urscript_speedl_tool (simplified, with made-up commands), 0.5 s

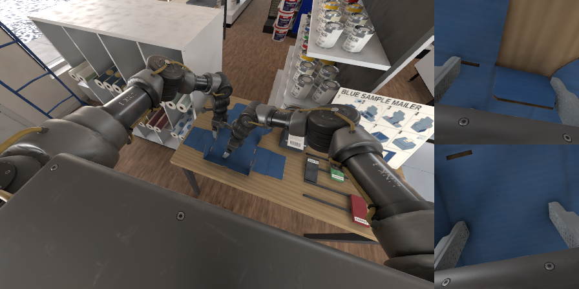R 61 668 399, -24 97 10, 37 0 93, 101. L 13 654 519, 0 100 0, 38 -1 92, 110. Base. Camera 684, 0 85 53, 100 0 0

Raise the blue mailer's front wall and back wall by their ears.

right: speedl(in_tool([0.000, 0.000, 0.000, 0.00, 0.00, 0.00]), a=5)
right: rq_move(19)
left: speedl(in_tool([0.000, -0.025, -0.048, 0.00, 0.00, 0.00]), a=5)
left: rq_move(0)
set_base([0.000, 0.000, 0.000])
